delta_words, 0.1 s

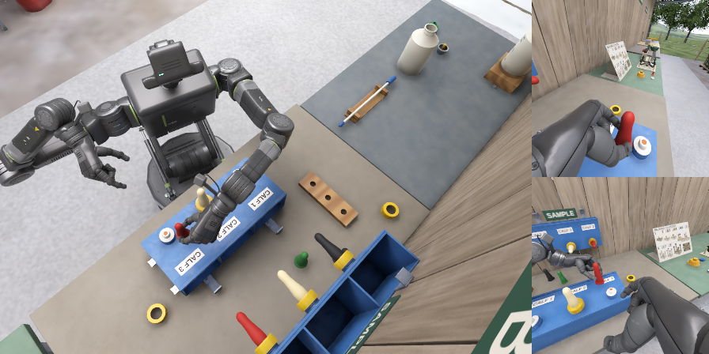R -366 877 448, 64 77 5, 8 0 -100, 49, tips 15 2 124, 15 90 125, 7 43 74, -10 40 66, -21 39 60. L -193 953 298, -67 73 10, 14 0 99, 12, tips 16 -28 124, 15 -65 125, 7 -45 63, -10 -43 56, -22 -42 51. Base. Camera 1150, 4 89 45, 100 -4 0

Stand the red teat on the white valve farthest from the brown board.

R right 0 open 1t500500500i501500500m500500500r500500499l501500499 L left 21 down 2 away 5 tipnear 1 close 11t501493499i501507498m500500501r500501500l501500500 B500500500
